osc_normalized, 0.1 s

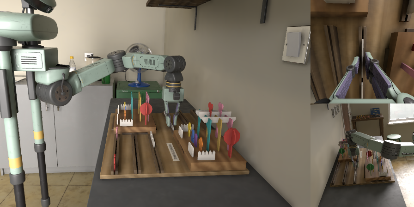R 717 -50 40, 0 0 -100, -100 1 0, 16. Base. Camera 501 -1075 386, 13 96 -25, 99 -13 3

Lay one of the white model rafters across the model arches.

[0.000, -0.001, -0.002, 0.000, 0.000, 0.000, 1.00, 0.000, 0.000, 0.000]
